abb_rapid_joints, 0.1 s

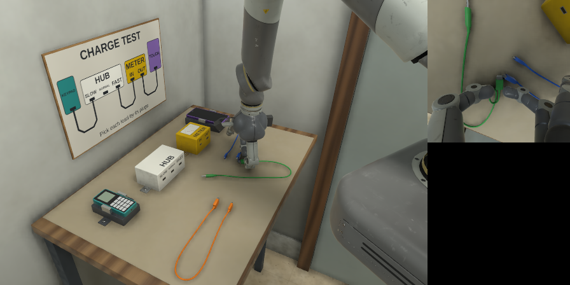R joints -20 51 -23 109 38 26 -20, 586 -9 16, 9 -4 -100, 92 -37 10, 15, tips 0 -21 158, 30 125 157, 0 18 160, -30 125 157. Torso joints 848. Base. Camera -57 481 591, 73 -42 -54, -51 -86 0
MoveAbsJ [-19.6,51.3,-23.2,109.5,37.6,25.8,-20.4], vmax, fine, tool0;
g_MoveTo 14.9;
Set_thumb [0.0,-20.6,158.0];
Set_index [30.3,124.5,157.2];
Set_middle [0.0,17.6,160.1];
Set_ring [-30.3,124.9,156.8];
Set_torso [848.5];
Set_base [0.0,0.0,0.0];

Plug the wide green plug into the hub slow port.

MoveAbsJ [-18.8,52.1,-22.2,109.2,38.4,24.7,-20.6], vmax, fine, tool0;
g_MoveTo 15.1;
Set_thumb [0.0,-20.8,158.3];
Set_index [30.3,124.2,157.5];
Set_middle [0.0,17.4,159.7];
Set_ring [-30.3,124.0,156.9];
Set_base [0.1,0.0,0.0];
